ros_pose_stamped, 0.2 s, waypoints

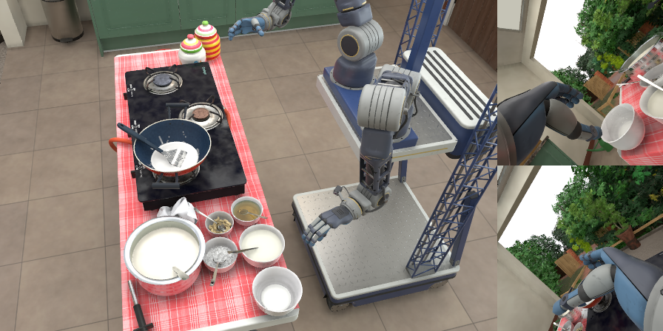R 580 -208 450, 29 95 9, 96 -29 2, 81, tips 13 -10 103, 18 89 104, 3 90 105, -11 90 102. L 544 446 189, 61 24 -75, -70 -29 -66, 60, tips 13 -3 104, 18 -76 105, 3 -76 106, -11 -76 102. Camera 909 1108 1247, -17 -66 -73, -97 24 1
right_pose: {position: {x: 0.5799, y: -0.2084, z: 0.4497}, orientation: {x: -0.538, y: -0.409, z: -0.597, w: 0.433}}
right_gripper: {position: 0.0806}
right_thumb: {thumb_x: 0.0125, thumb_y: -0.0103, thumb_z: 0.1033}
right_index: {index_x: 0.0178, index_y: 0.0890, index_z: 0.1043}
right_middle: {middle_x: 0.0033, middle_y: 0.0896, middle_z: 0.1053}
right_ring: {ring_x: -0.0106, ring_y: 0.0899, ring_z: 0.1022}
left_pose: {position: {x: 0.5441, y: 0.4462, z: 0.1886}, orientation: {x: -0.777, y: 0.523, z: -0.197, w: 0.290}}
left_gripper: {position: 0.0599}
left_thumb: {thumb_x: 0.0125, thumb_y: -0.0033, thumb_z: 0.1044}
left_index: {index_x: 0.0182, index_y: -0.0757, index_z: 0.1053}
left_middle: {middle_x: 0.0035, middle_y: -0.0759, middle_z: 0.1056}
left_ring: {ring_x: -0.0109, ring_y: -0.0761, ring_z: 0.1022}

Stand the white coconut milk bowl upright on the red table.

finished: true
